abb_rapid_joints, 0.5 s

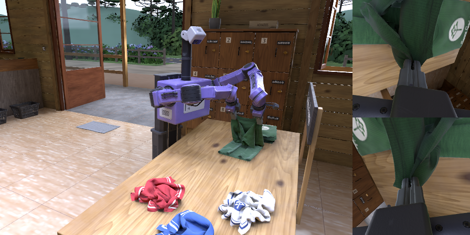R joints 105 15 85 111 -56 -60 98, 326 154 981, -11 53 -84, 16 -82 -54, 3. L joints 123 21 57 93 -25 -127 -65, 484 179 982, -11 53 -84, -16 82 54, 3. Torso joints 699. Base. Camera 1088 -1157 1414, -66 69 -29, 72 70 2
T_ROB_R: MoveAbsJ [105.1,14.8,84.9,111.2,-56.4,-59.8,98.1], vmax, fine, tool0;
T_ROB_R: g_MoveTo 2.8;
T_ROB_L: MoveAbsJ [122.9,20.8,56.7,93.1,-24.7,-127.3,-64.9], vmax, fine, tool0;
T_ROB_L: g_MoveTo 3.1;
Set_torso [698.8];
Set_base [0.0,0.0,0.0];

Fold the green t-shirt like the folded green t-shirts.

T_ROB_R: MoveAbsJ [97.4,27.2,81.8,119.1,-63.6,-54.0,90.4], vmax, fine, tool0;
T_ROB_R: g_MoveTo 5.7;
T_ROB_L: MoveAbsJ [115.8,7.6,55.0,82.1,-24.2,-126.8,-63.0], vmax, fine, tool0;
T_ROB_L: g_MoveTo 5.9;
Set_torso [697.7];
